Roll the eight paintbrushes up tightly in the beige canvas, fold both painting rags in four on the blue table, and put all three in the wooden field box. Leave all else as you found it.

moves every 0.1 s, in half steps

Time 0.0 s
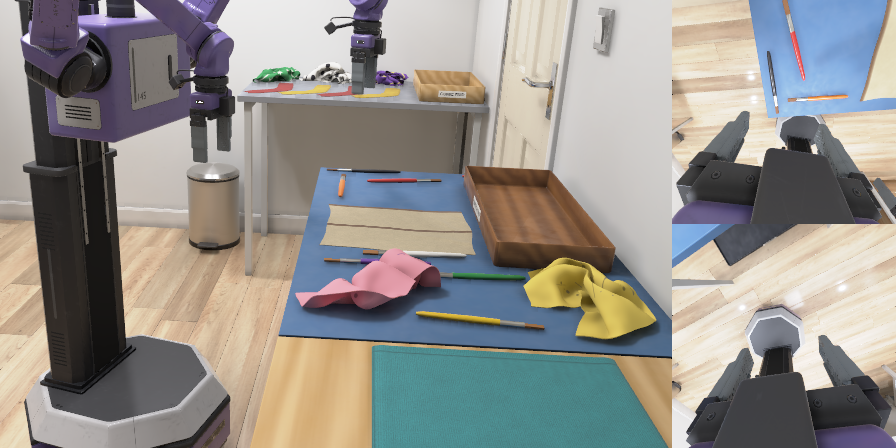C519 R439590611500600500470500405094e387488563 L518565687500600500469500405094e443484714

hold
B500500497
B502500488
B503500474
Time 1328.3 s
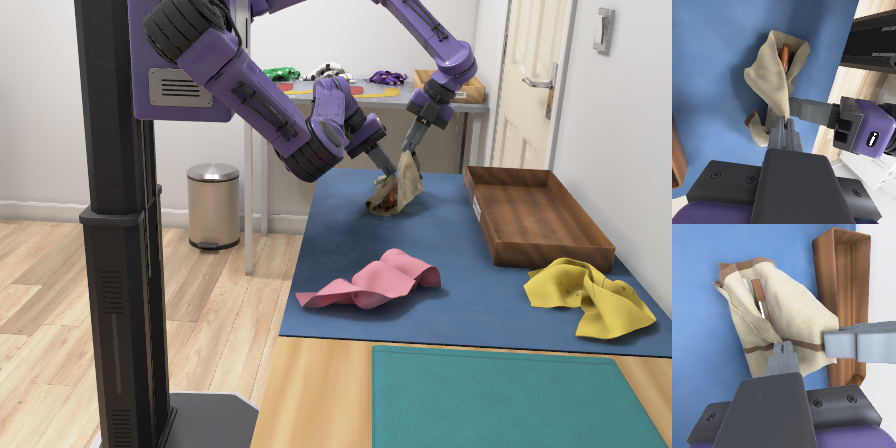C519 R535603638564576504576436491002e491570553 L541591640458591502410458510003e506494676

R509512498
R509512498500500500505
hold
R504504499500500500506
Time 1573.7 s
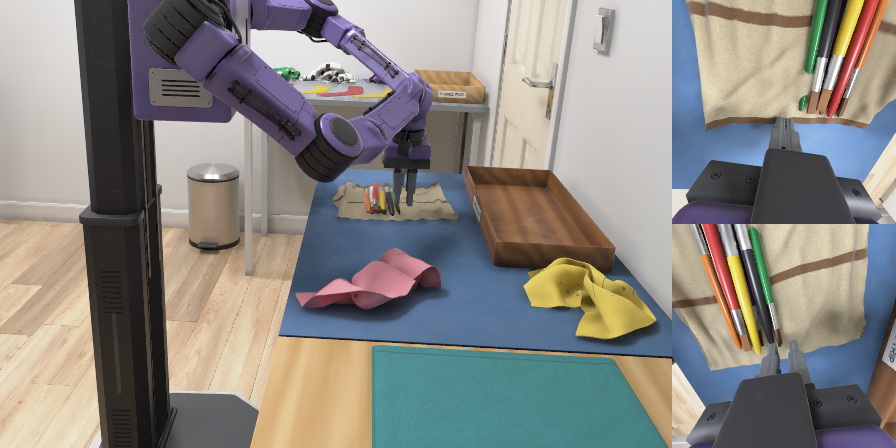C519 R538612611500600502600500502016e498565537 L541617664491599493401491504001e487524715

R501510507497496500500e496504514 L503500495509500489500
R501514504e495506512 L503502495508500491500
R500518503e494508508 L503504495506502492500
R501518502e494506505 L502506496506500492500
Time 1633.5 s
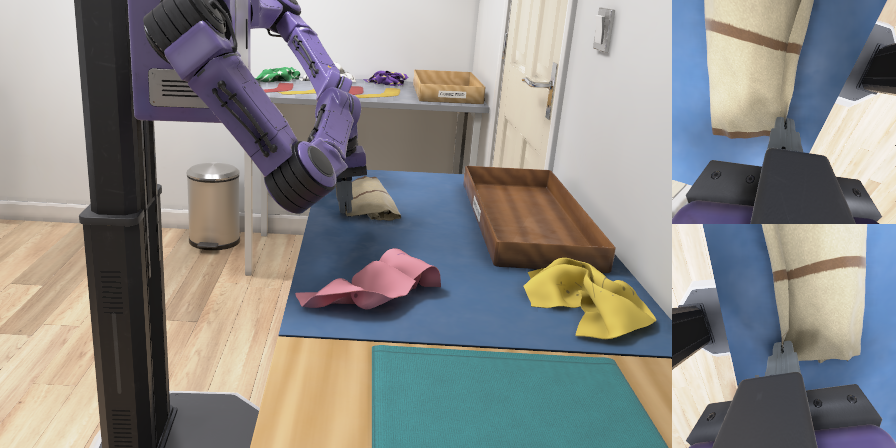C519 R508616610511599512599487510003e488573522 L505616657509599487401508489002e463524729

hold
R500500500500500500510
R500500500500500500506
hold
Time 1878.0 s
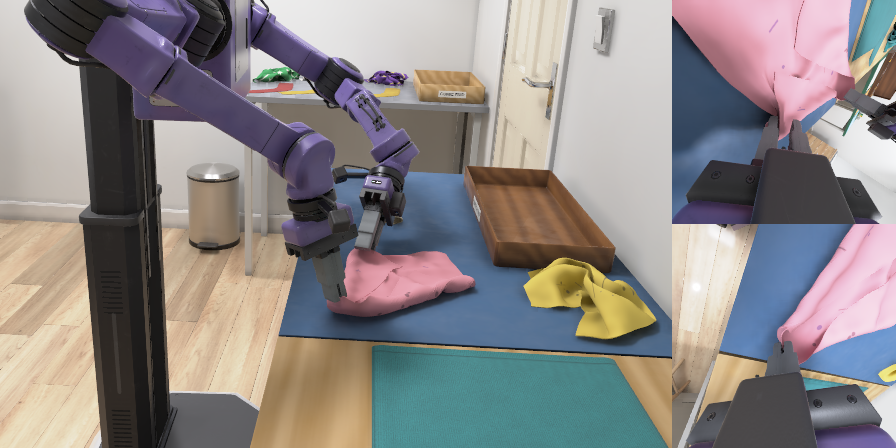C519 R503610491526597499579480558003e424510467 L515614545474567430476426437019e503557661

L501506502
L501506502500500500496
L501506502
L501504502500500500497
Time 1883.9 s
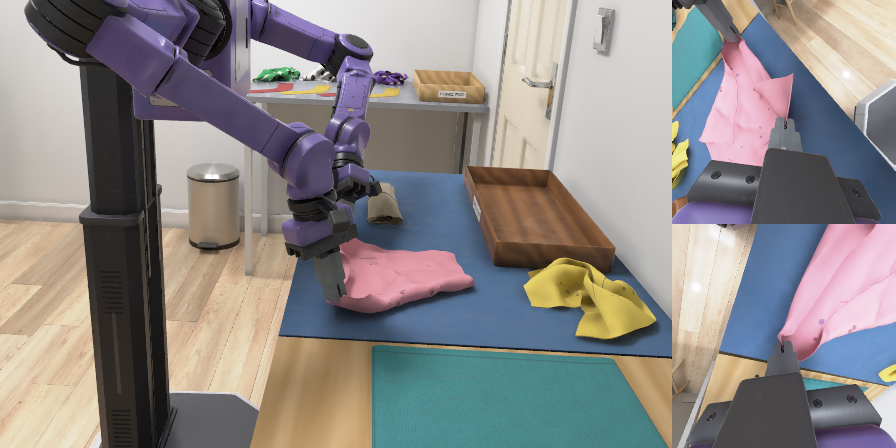C519 R503610491526597499579480558003e425510467 L505611551497571429442556559002e508544669

L500502500499508490520
L500502500499504496500
hold
hold
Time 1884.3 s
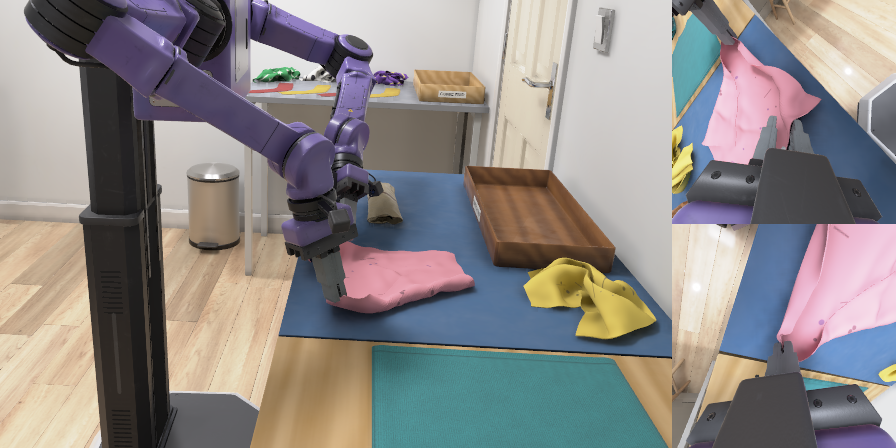C519 R503610491526597499579480558003e424510467 L505611551497571429445558560022e508545669

L500498503
L499488508
L502478517500500500506
L503466524
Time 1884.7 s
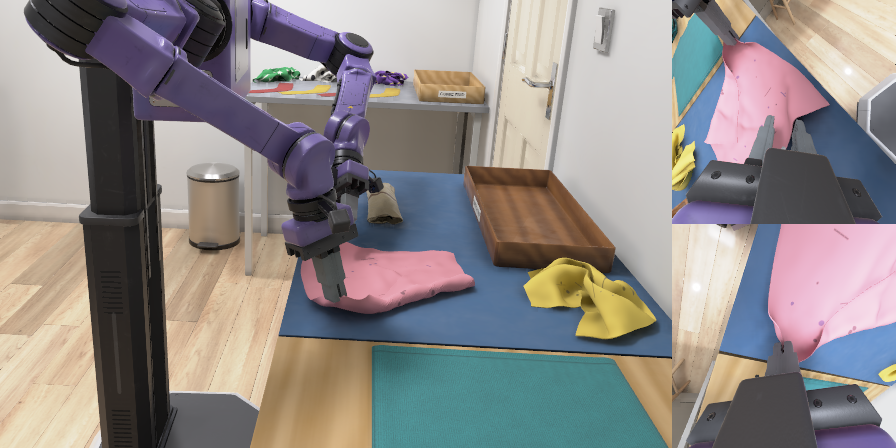C519 R503610491526597499579480558003e424510467 L505609552497571429445558560028e508543670

L502460530
L501460531
L500464527
L499476517
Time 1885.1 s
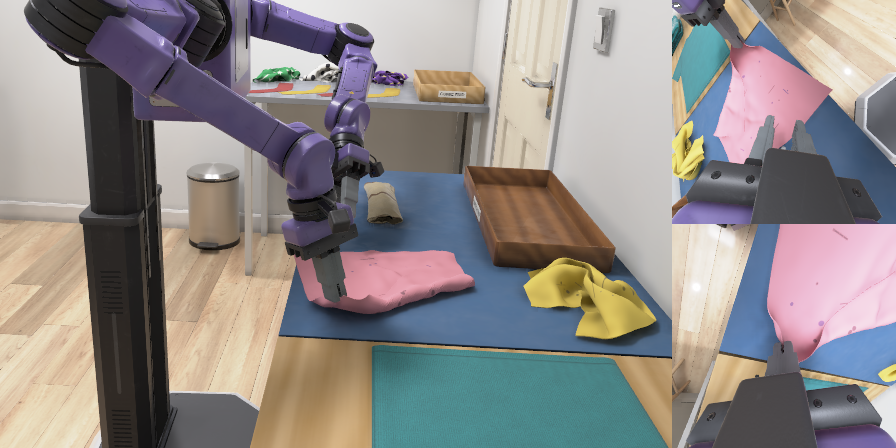C519 R503610491526597499579480558003e424510467 L505603557497571429445558560028e509538676

L499488508500500500503
Le498502504
hold
hold
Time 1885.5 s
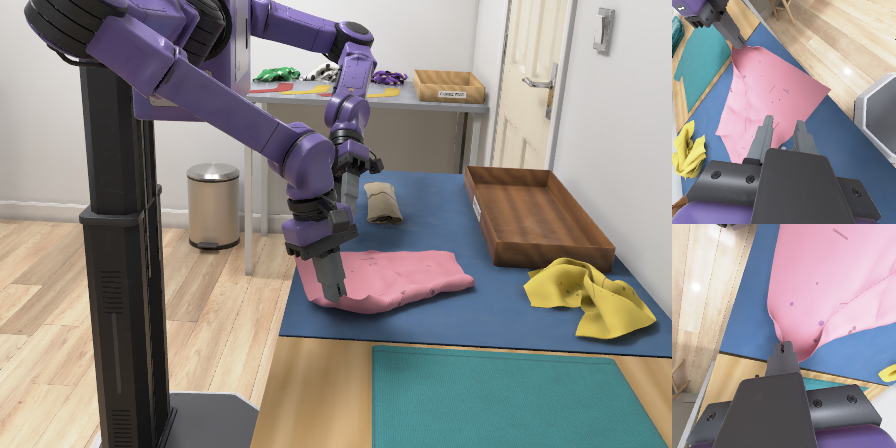C519 R503610491526597499579480558003e424510467 L505601558497571429445558560031e509538677

hold
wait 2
L500500500504498502500
L499500498510494502504
L495502497518490506500
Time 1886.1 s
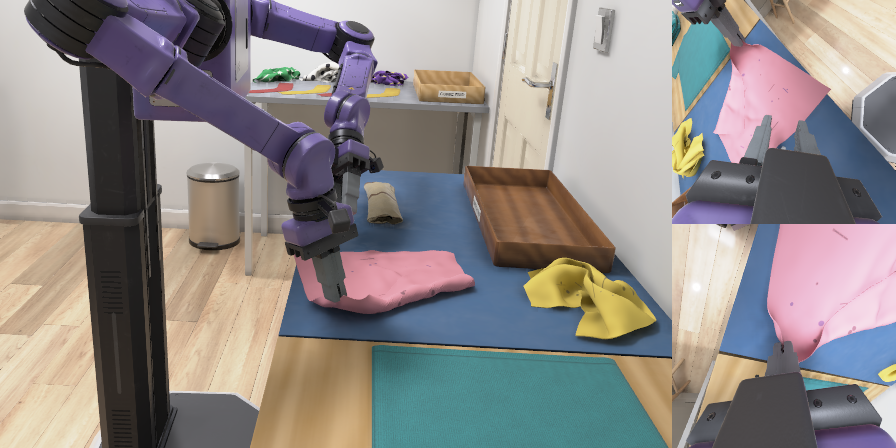C519 R503610491526597499579480558003e424510467 L505601558498573431444556561035e509537676

L486504493525486507503
L478508490530482511500e512482444
L470512487533480511504e512482431
L463514482533478511500e510482423
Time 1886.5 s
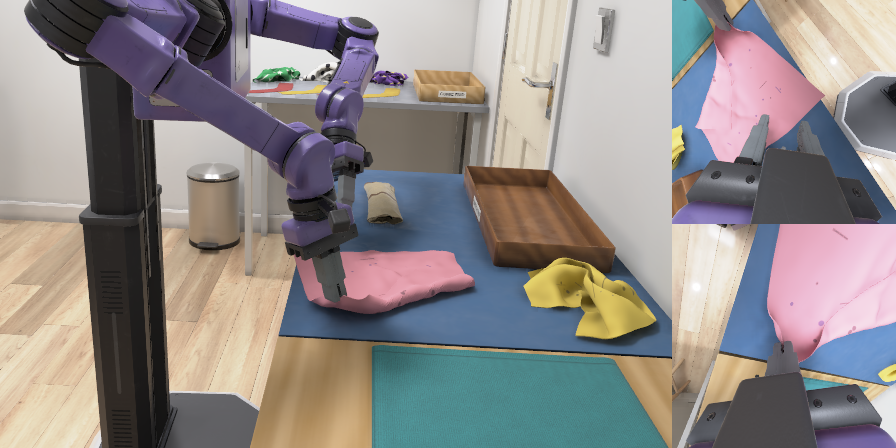C519 R503610491526597499579480558003e425510467 L501603556499583445434541563042e511534668

L459518480535478509504e506484415
L456520480535478509500e502480411
L457522481536478511503e496482408
L460522482535478512500
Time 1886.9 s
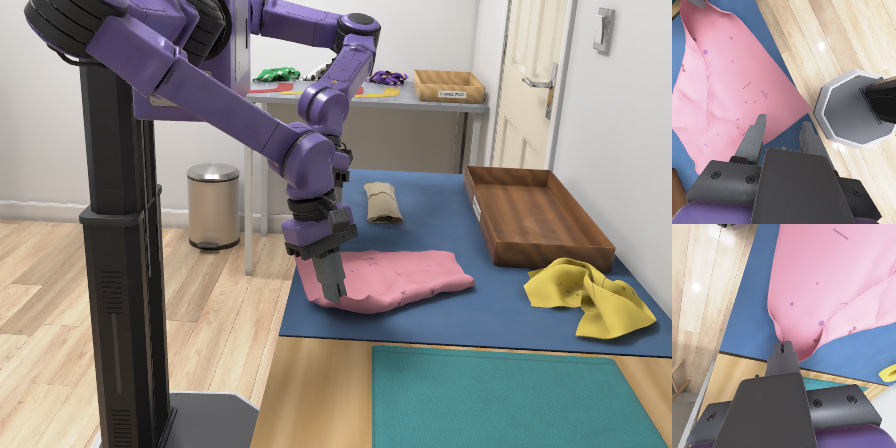C519 R503610491526597499579480558003e424510467 L494607552500593463424524560049e512531653

L464524483535480512504
L468524485533480511500
L477524488532482509500
L486518493525484507500
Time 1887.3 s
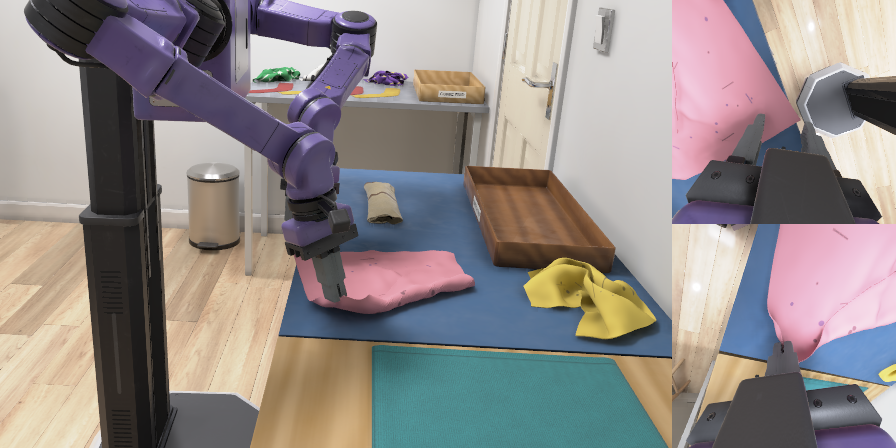C519 R503610491526597499579480558003e424510467 L489611550497598481416508554053e509529639

L492514497518488506500
L497514500e491512481
L498518501
L501522502
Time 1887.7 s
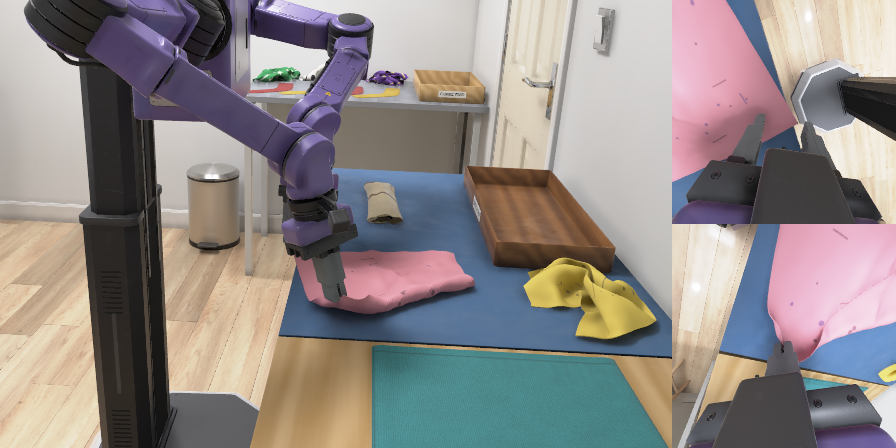C519 R503610491526597499579480558003e424510467 L489614550495599487414503551053e508531634

L500526500
L500526500
L498524501
hold
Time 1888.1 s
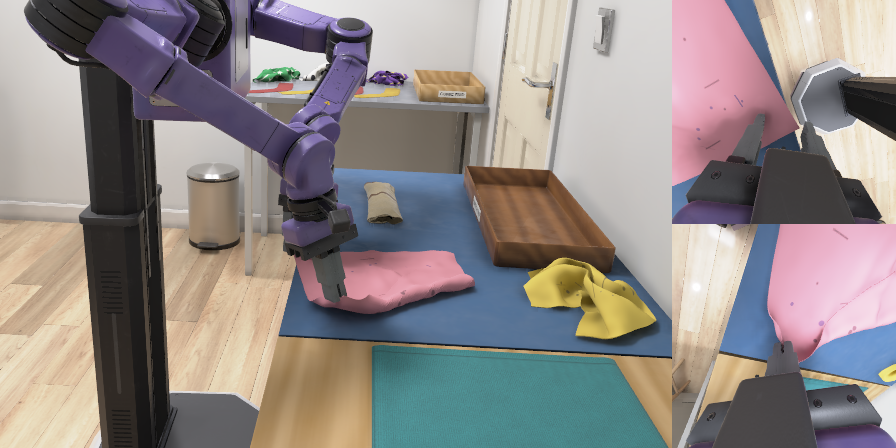C519 R503610491526597499579480558003e424510467 L489618550495599487414503551053e507533634

L500506500
hold
hold
L502500499500500500496
L503500497
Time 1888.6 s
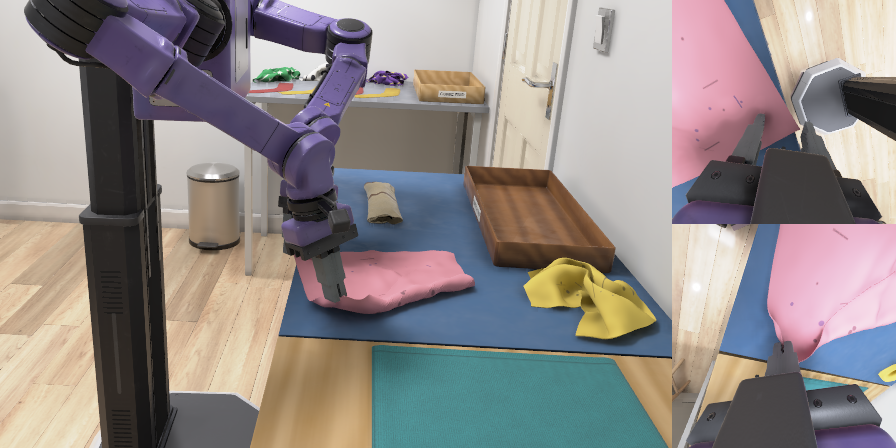C519 R503610491526597499579480558003e424510467 L489618549495599486414503551049e507533634

L504500499500500500496
L504500499
L504500499500500500496
L503500497
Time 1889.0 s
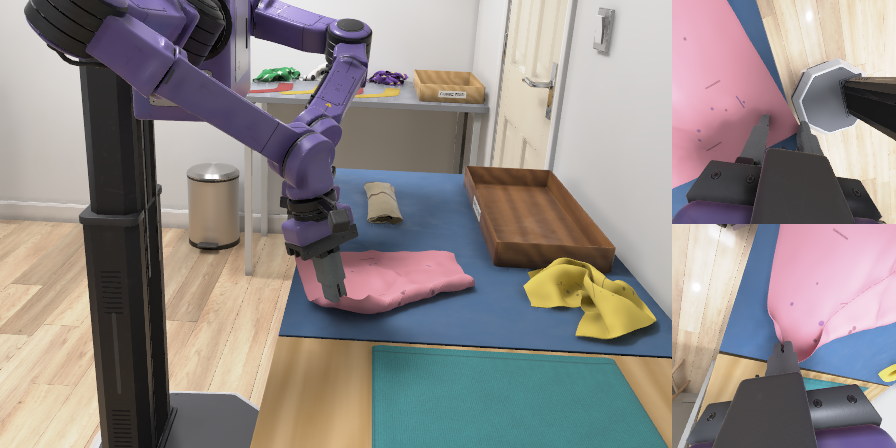C519 R503610491526597499579480558003e424510467 L490618549495599487414503551041e507533634

L503500497500500500496
L503500497
L506500498500500500496
L506500498
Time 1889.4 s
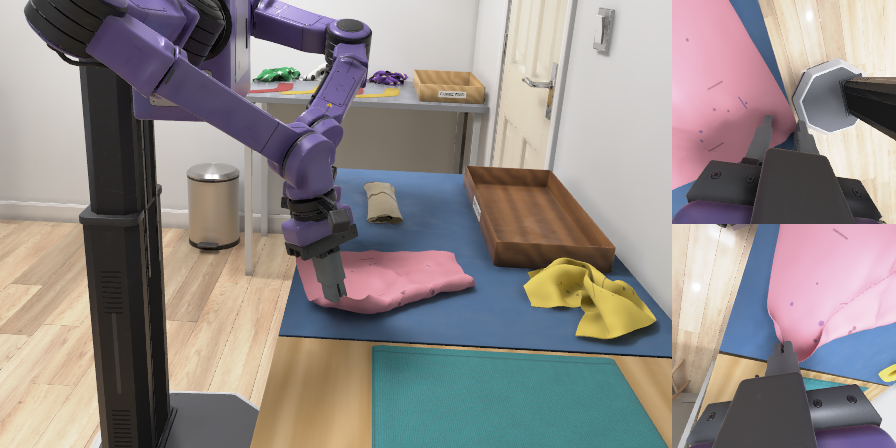C519 R503610491526597499579480558003e424510467 L490618549495599487414503551033e506533633

L506500498500500500496
hold
L503500497500500500496
L503500497
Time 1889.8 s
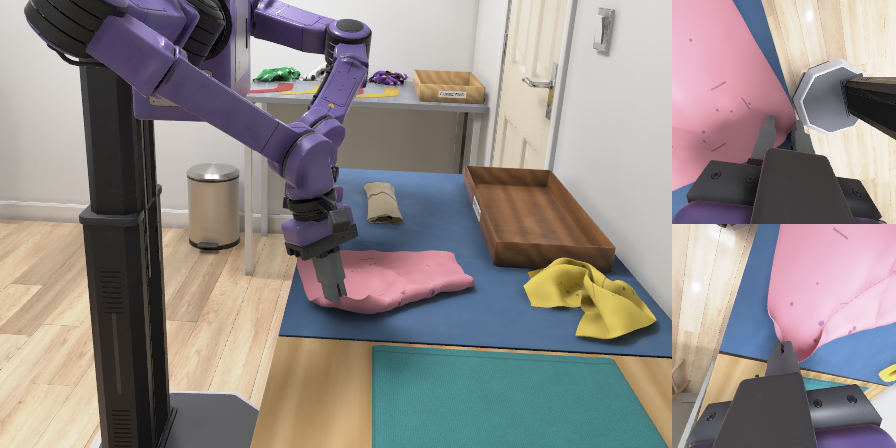C519 R503610491526597499579480558003e424510467 L491618548495599487414503551025e506533633

L503500497500500500496
hold
L501500502500500500496
hold
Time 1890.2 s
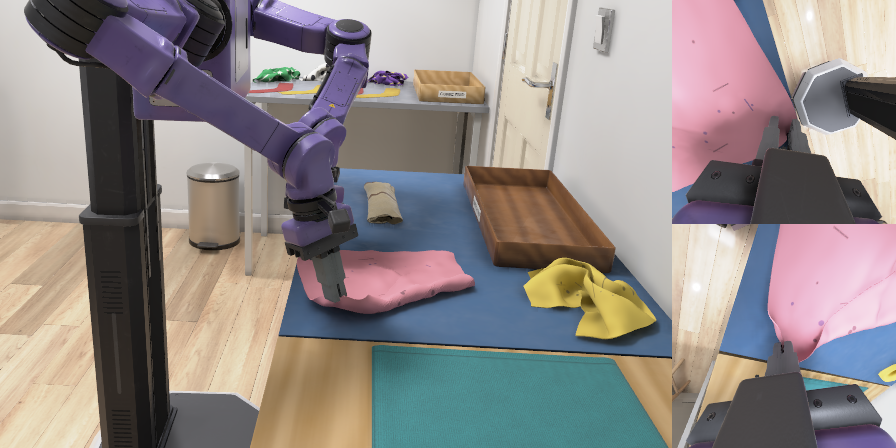C519 R503610491526597499579480558003e424510467 L491618548495599487414503551017e506534633

L501502502500500500496
L500502500
L500500500500500500496
hold
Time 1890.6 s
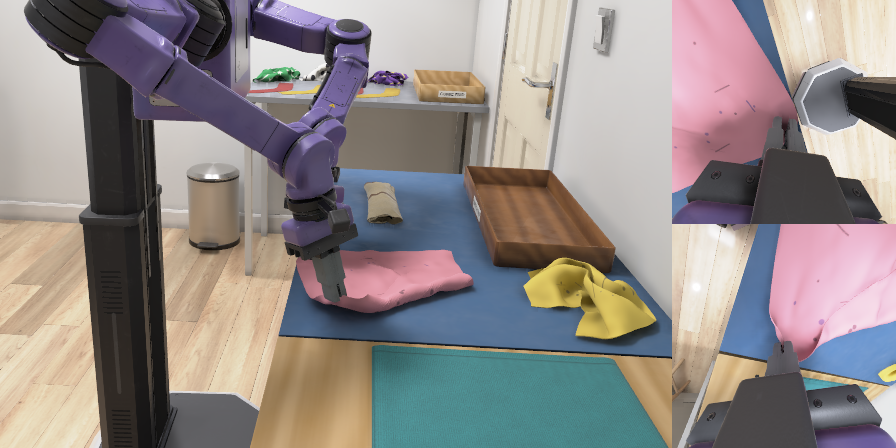C519 R503610491526597499579480558003e424510467 L492618548495599487414503551009e506533633

L500502500500500500497
hold
L500502500500500500497
hold
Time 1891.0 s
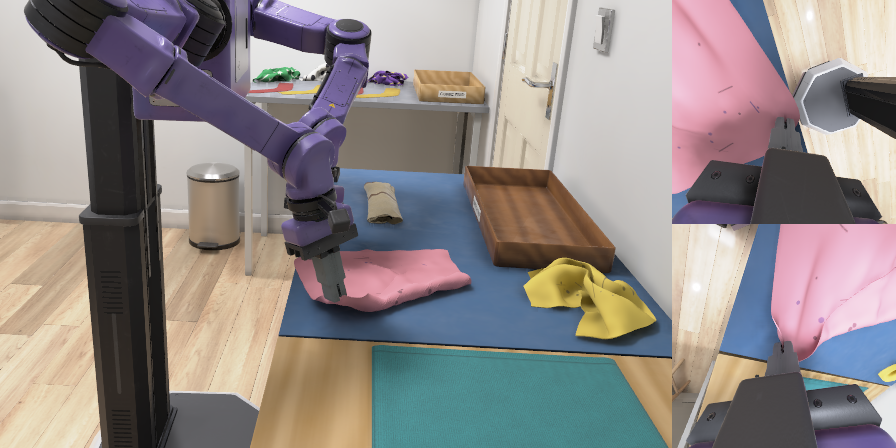C519 R503610491526597499579480558003e424510467 L491618548495599487414503551002e506533633

hold
L503490500500500500505e502500506
L508480501e504496507
L513468499
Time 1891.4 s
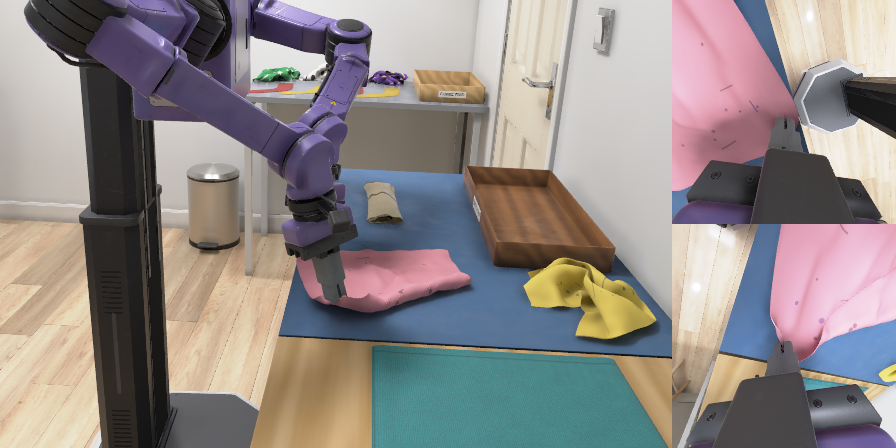C519 R503610491526597499579480558003e424510467 L492616548495599487414503551002e507533633

L516464500
L516464500
L513468499
L510478499
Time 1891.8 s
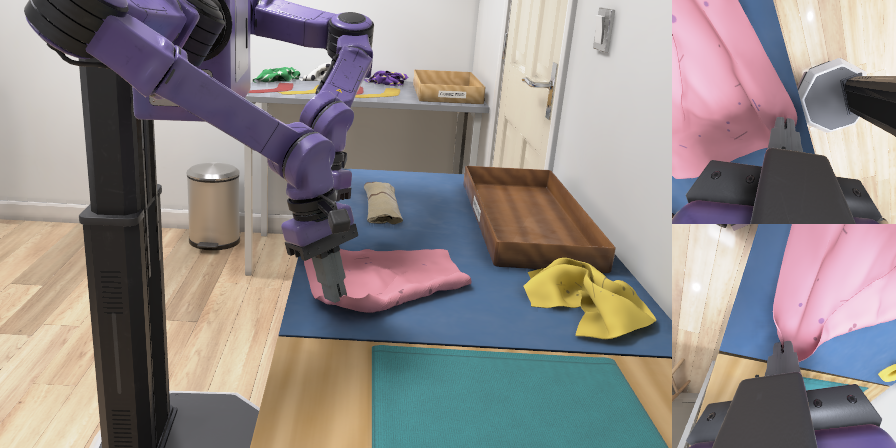C519 R503610491526597499579480558003e425510467 L495611548496599487414503551002e508530634

L506488500
hold
hold
hold
R502494499501502502500 L503496500498498501500
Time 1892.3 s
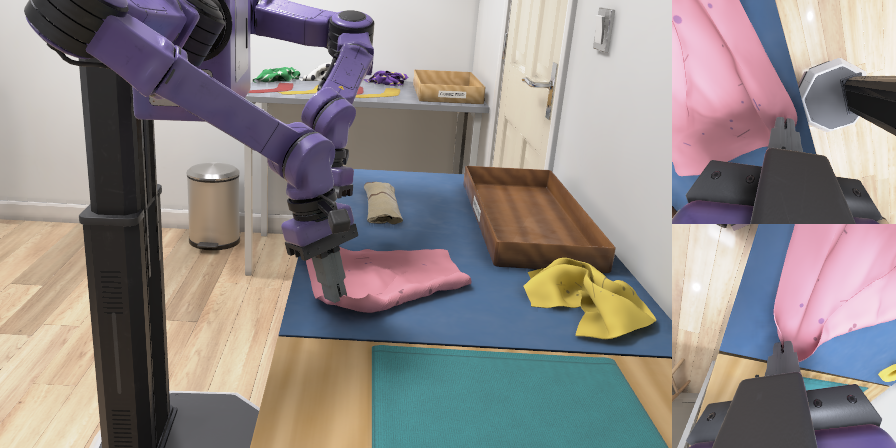C519 R503610491525597499579480558003e425510467 L495610548495599487414503551002e508529634

R504488499504502502500 L506490500497496500500
R509478498508506503500 L510478499494494502500
R513466497514510507500 L516466500491492502500e510492523
R518454493519514510500 L521454500489488502500e513488536
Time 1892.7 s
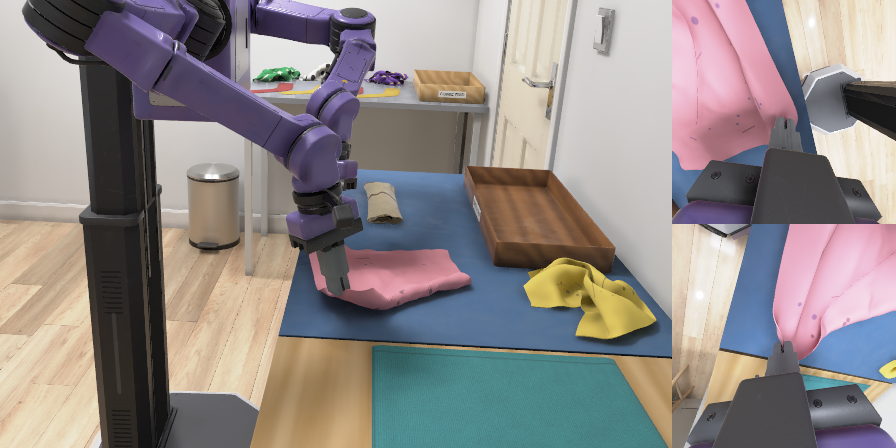C519 R504607491524597502581479555003e424509467 L497607548495599484413504548002e509528636

R522444492523516512500 L527444500486486502500
R523436493527518513500 L533438498484484503500
R526432493527520513500 L534434497483484504500
R526432493529520515500 L534434497483484504500e511480543
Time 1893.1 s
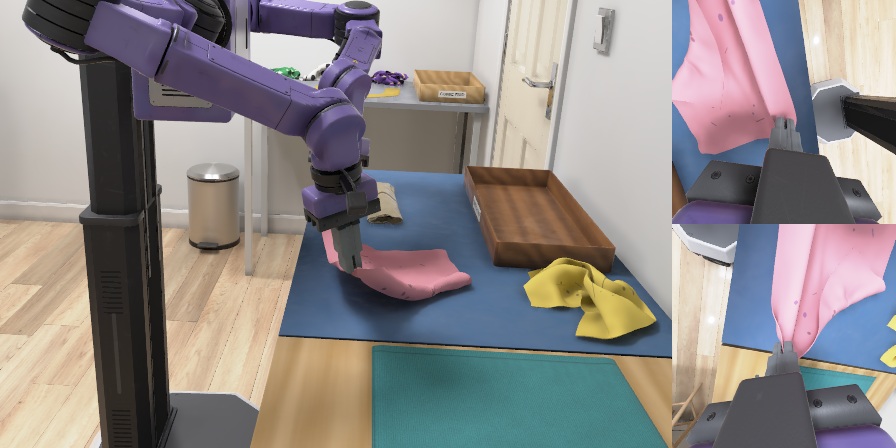C519 R509596489517597516589478541003e423509467 L502595547495596473408506539002e511524643

R529432493529520515500 L536434498481482503500e510486542
R529434493529520515500 L537436500481482503500
R529434493529520515500 L538436498481482503500
R527434495527518513500 L538436498481484503500
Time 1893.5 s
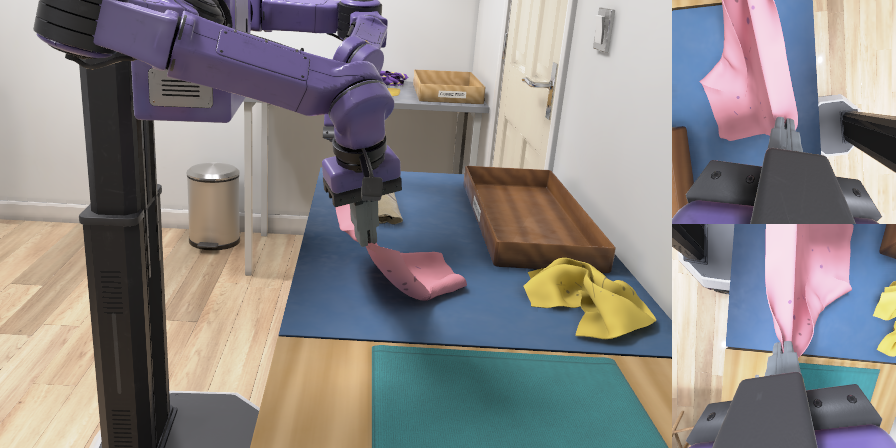C519 R513584488511595530594481527003e426510466 L509584547497593463404509528002e512521650

R527434495526518512500 L538436498484484503500
R529436496522516510500 L538436498484486503500e504488529
R530436495518514508500e517502496 L538436498487488503500e503488524
R530438495517512507500e516500497 L541436499489490502500e501488520
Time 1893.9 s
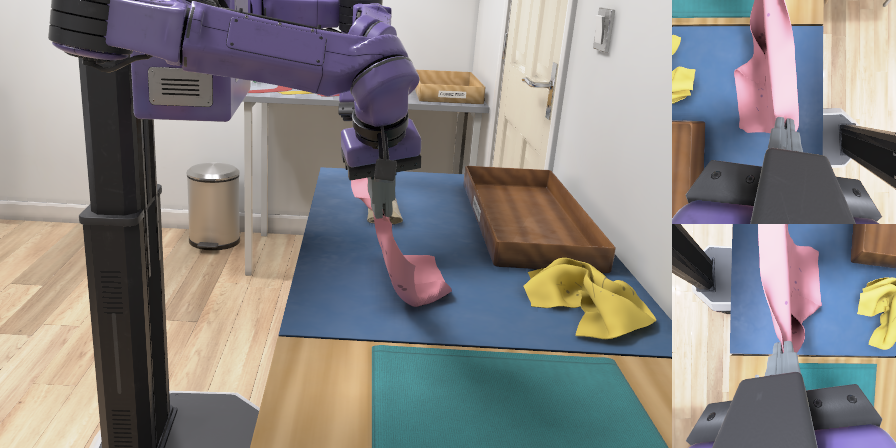C519 R518573487509591541597483516003e430511465 L515573547499589455402509520002e513519655

R530438495515512505500e526508496 L543438497489490502500e502488517
R530440495517512507500 L543438497490490501500
R533438495514512507500 L543438497489490502500
R533440495515512508500 L544440499489490502500
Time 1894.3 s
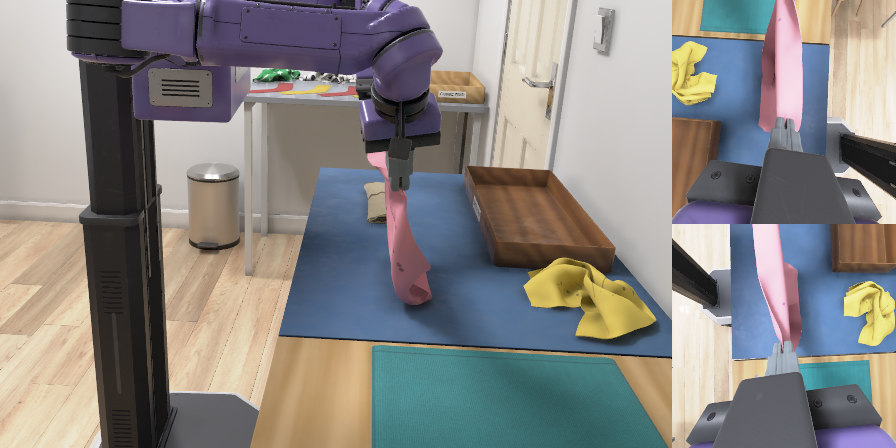C519 R524563486509587548599486507003e434513465 L522563546501586449401509514002e513516658

R533440495514512507500 L544440499489490502500
R531440497515512505500 L547440499489490502500e499490511
R531444497515510505500 L543442497490492501500e500492503
R527450498512510505500 L538450498490492501500
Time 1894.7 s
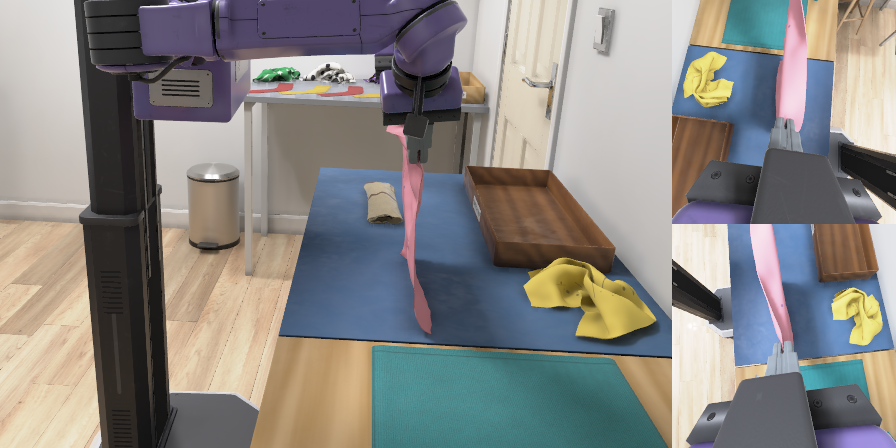C519 R529553485509583555599489500003e440515464 L530553546503583444401509508002e513514659

R524460497510508505500 L533458498492494499500
R517472498508506503500 L524472500493494501500
R511480501 L516480500
hold
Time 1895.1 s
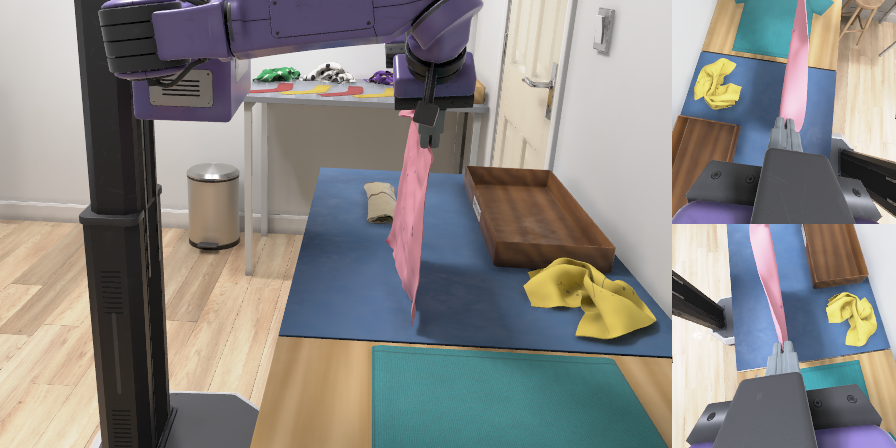C519 R532548485509581559600492496003e444516464 L534548546504580441400509505002e513513660

R501496502500502500500
L500498500
R500500500
hold
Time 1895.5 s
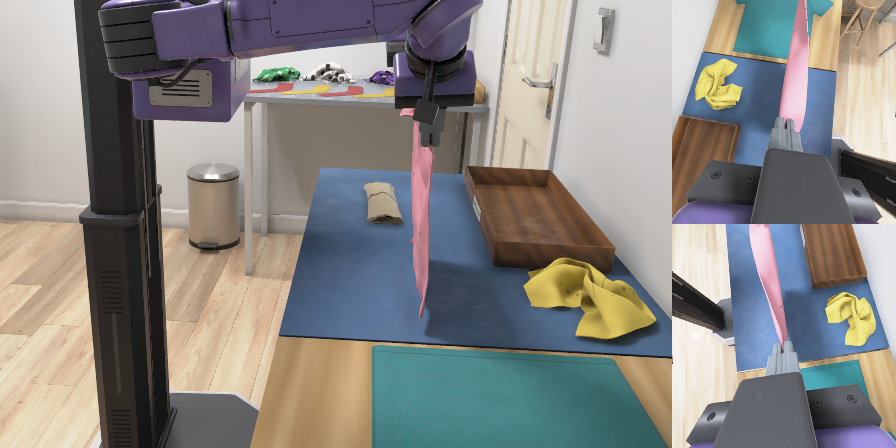C519 R532548485509581558600492496003e444516464 L534548546504580441400509505002e513512660

hold
hold
hold
hold
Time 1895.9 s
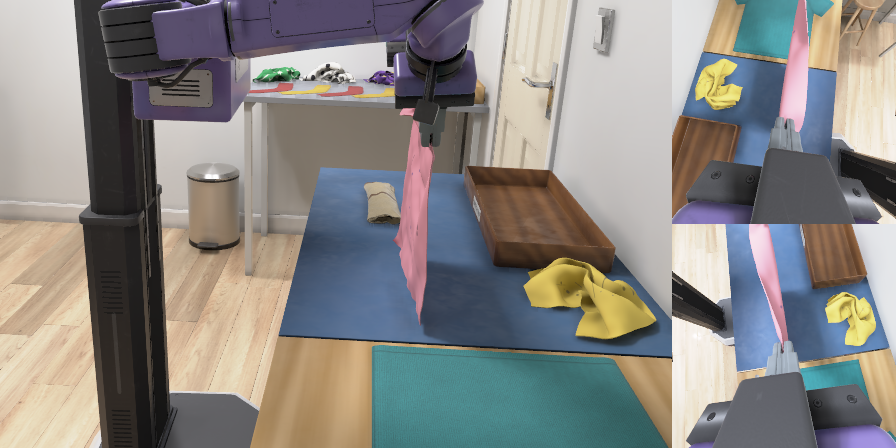C519 R532548485510581558600491496003e444516464 L534548546504580441400509505002e513512660

hold
hold
hold
hold
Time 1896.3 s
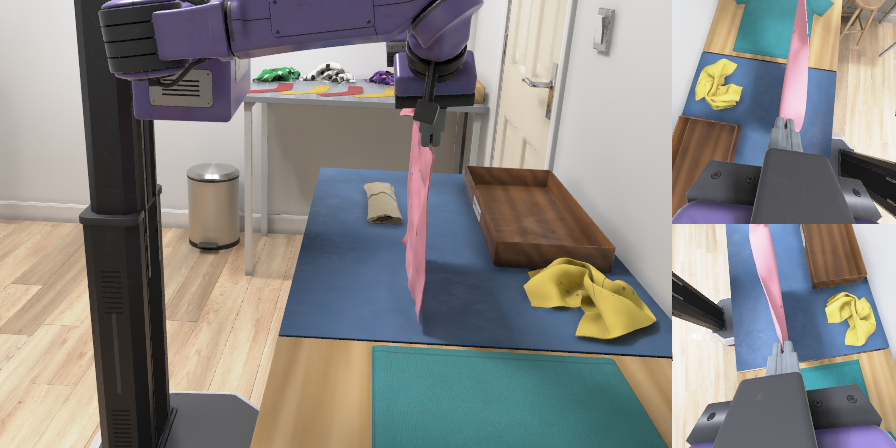C519 R532548485509581558600491496003e444516464 L534548546504580441400509505002e513512660

hold
hold
hold
hold
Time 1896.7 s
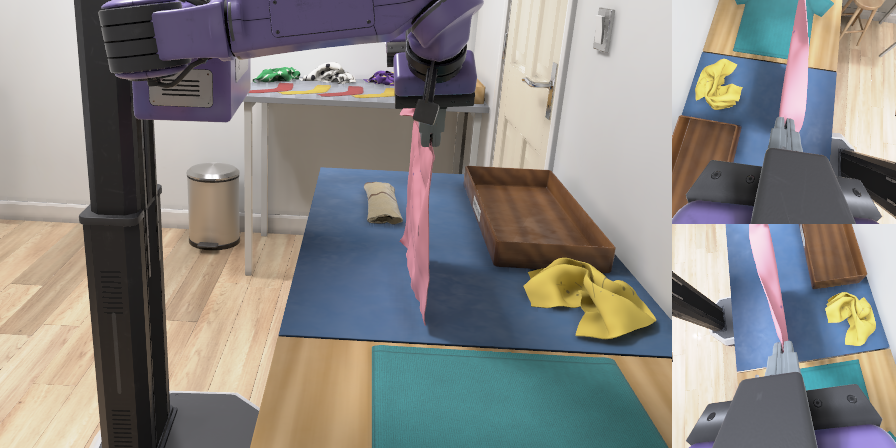C519 R532548485509581558600491496003e444516464 L534548546504580441400509505002e513512660

hold
hold
hold
hold
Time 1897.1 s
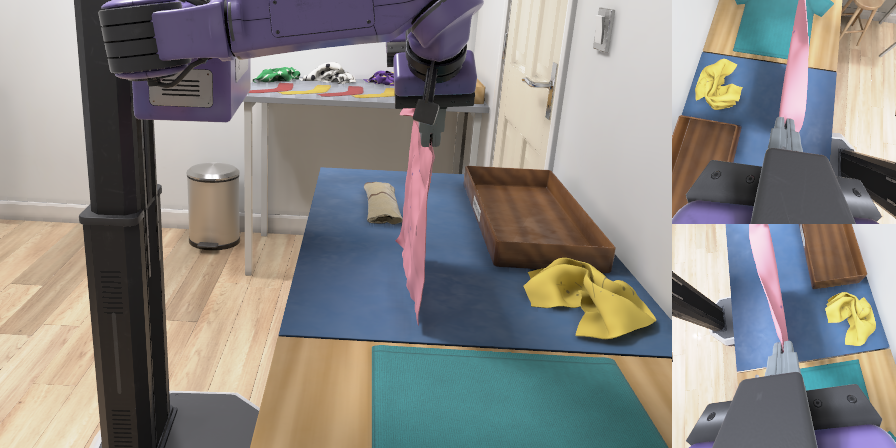C519 R532548485509581558600491496003e444516464 L534548546504580441400509505002e513512660

hold
hold
hold
hold
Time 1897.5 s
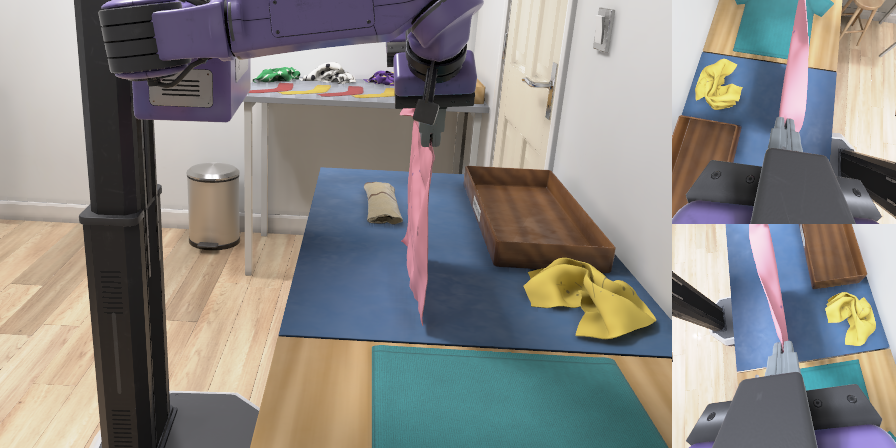C519 R532548485509581558600491496003e444516464 L534548546504580441400509505002e513512660

hold
hold
hold
hold
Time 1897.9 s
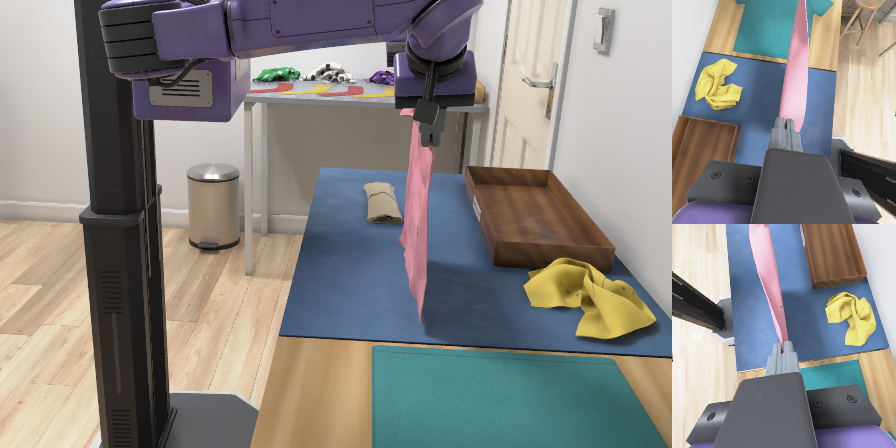C519 R532548485509581558600491496003e444516464 L534548546504580441400509505002e513512660

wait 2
R507502499 L507504502
R514508498500500497500 L514508501500500497500
R524512497 L524514500
R530516498499500496500 L530516501500500494500
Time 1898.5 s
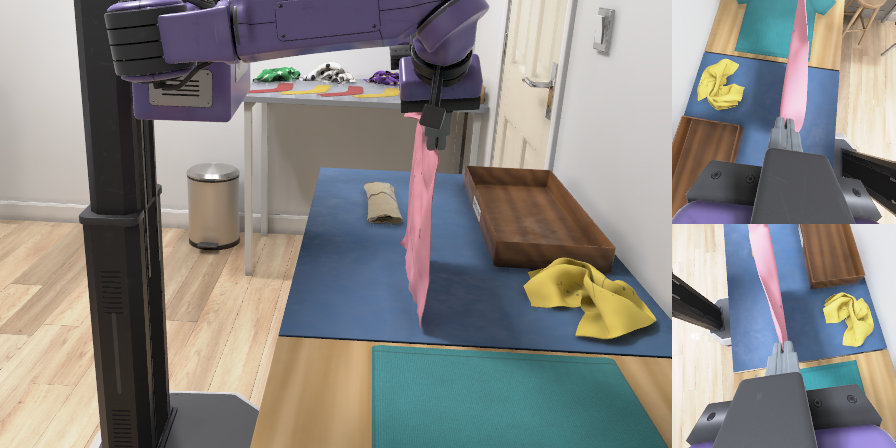C519 R535549485510580559599490496003e446517464 L537549546505581441401510505002e513513660

R534518497499500496500 L534518502500498494500
R533518498499500493500 L534518502499498493500e502520496
R529516496 L531516502e502518493
R524512497499502496500 L525512502499500496500
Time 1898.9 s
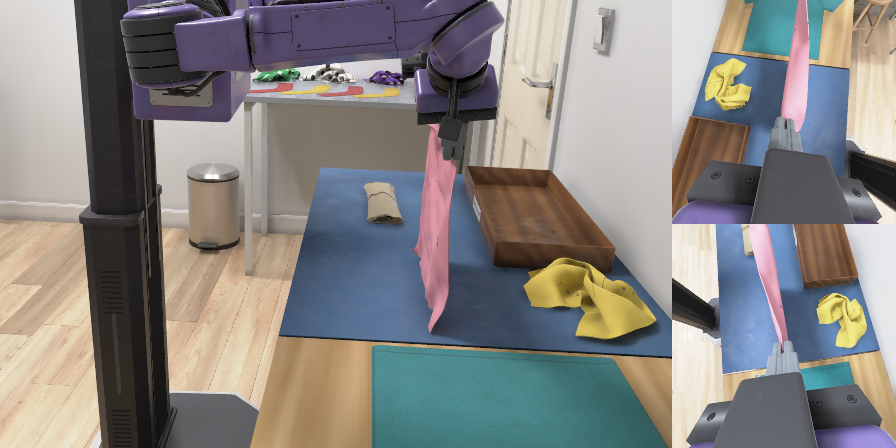C519 R540552484512580559599487496003e450519465 L542552546508580441401513504002e513516659

R511510498 L513510502
R500508500 L498508501
R486510502 L486510502
R474514501 L476512503
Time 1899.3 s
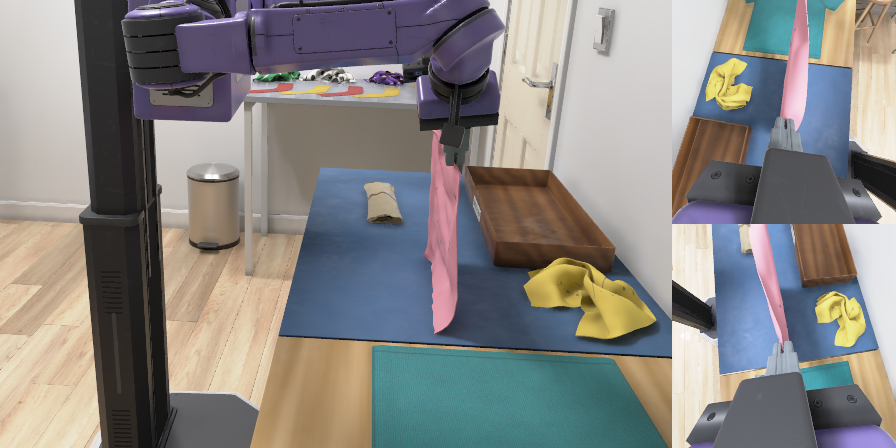C519 R540554484513580558599487496003e450519465 L542554546509580441401514504002e513516659

R464520502 L466520503
R459524501 L457524503
R454526503 L453528504e501508513
R452528502501500502500 L451528505501500502500e501512510
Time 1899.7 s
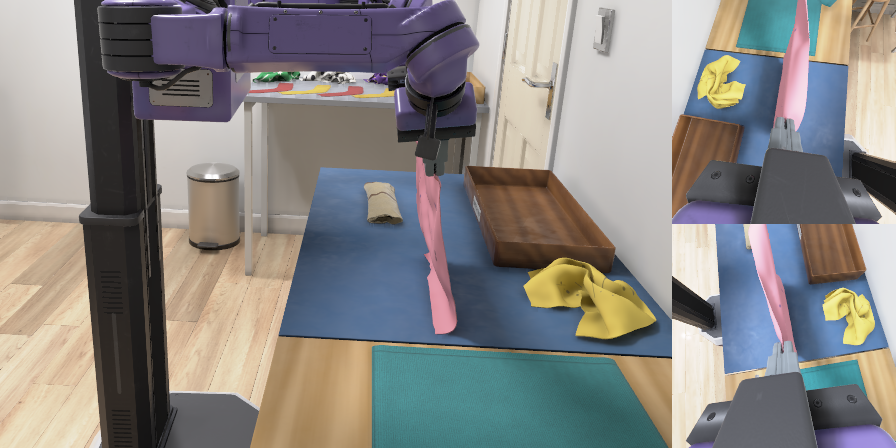C519 R533558485514580558599487495003e443517464 L535558547509580441401514504002e513517661

R449528502 L451532505501500504500e501514510
R449530502501500504500 L450530504
R450530504 L450532504501500504500
R450532504500500506500 L450532504501500504500
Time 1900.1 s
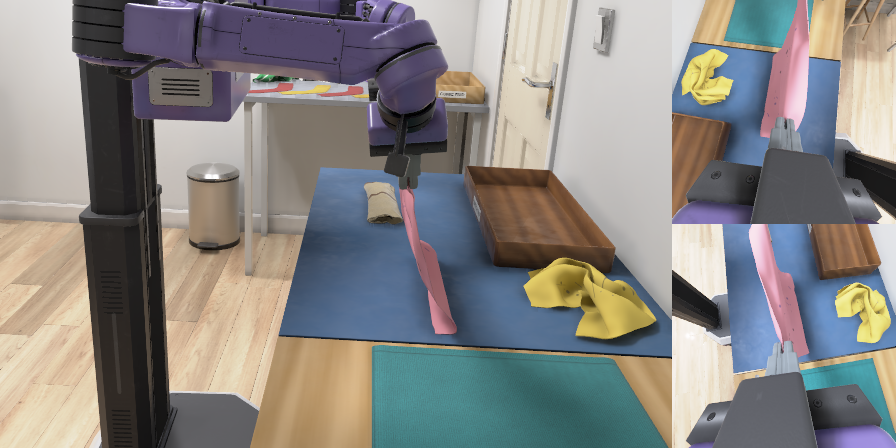C519 R525564485512580558599488495003e436513464 L527563547507580441401512504002e513518663

R452532502 L452532502500500506500
R452530502500500506500 L452532502500500506500e498514507
R452530502500500506500e470480508 L452532502500500506500e498516504
R450532504501500507500e481484506 L451532505501500504500e500516503
